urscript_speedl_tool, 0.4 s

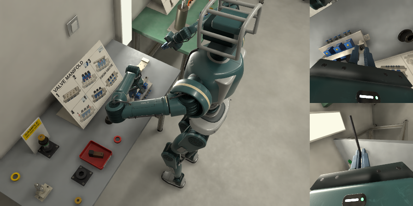R 145 1298 1277, -52 82 24, 73 58 -36, 5. L -41 1326 915, -1 100 0, -90 -1 -44, 17. Base. Camera 1419, 6 84 54, 100 -7 0

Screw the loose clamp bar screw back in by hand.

speedl(in_tool([0.000, 0.000, 0.000, 0.00, 0.00, 0.00]), a=5) # right
rq_move(255) # right
speedl(in_tool([-0.003, 0.001, 0.002, 0.00, -0.01, -1.99]), a=5) # left
rq_move(216) # left
set_base([0.000, 0.000, 0.000])
